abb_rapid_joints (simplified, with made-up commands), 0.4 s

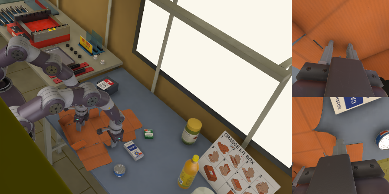R joints -1 65 20 63 -1 31 3, 539 -181 50, 2 -1 -100, -2 -100 1, 0. L joints -21 47 61 47 0 25 -25, 436 44 15, 0 0 -100, -72 -70 0, 39. Torso joints 724. Base. Camera -56 -1058 1358, 49 58 -65, 84 -52 17
T_ROB_R: MoveAbsJ [-1.4,65.2,20.2,63.1,-1.4,30.5,3.5], v10, fine, tool0;
T_ROB_R: g_MoveTo 0.0;
T_ROB_L: MoveAbsJ [-20.9,47.0,61.1,46.6,-0.1,25.4,-24.8], v10, fine, tool0;
T_ROB_L: g_MoveTo 39.0;
Set_torso [723.6];
Set_base [0.0,0.0,0.0];

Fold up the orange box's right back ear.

T_ROB_R: MoveAbsJ [-9.6,61.3,19.5,64.7,0.0,33.8,10.4], v300, fine, tool0;
T_ROB_R: g_MoveTo 0.1;
T_ROB_L: MoveAbsJ [-21.0,49.1,60.7,45.4,-0.4,24.8,-24.5], v30, fine, tool0;
Set_torso [722.1];
Set_base [-0.1,0.2,0.0];
